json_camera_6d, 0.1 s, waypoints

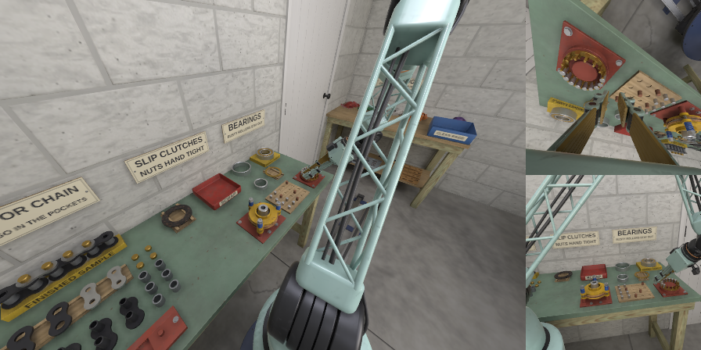R 247 -9 964, -62 51 59, -24 60 -77, 25. Base. Camera 670, 0 -79 -61
{"arm": {"position": [0.247, -0.009, 0.964], "rotation": [0.746, 0.619, 0.248, -0.240, 0.596, -0.766], "gripper": 0.025}, "base": [0.000, 0.000, 0.000]}

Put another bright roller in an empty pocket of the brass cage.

{"arm": {"position": [0.211, 0.017, 0.932], "rotation": [0.761, 0.569, 0.310, -0.132, 0.604, -0.786], "gripper": 0.025}, "base": [0.000, -0.001, 0.000]}
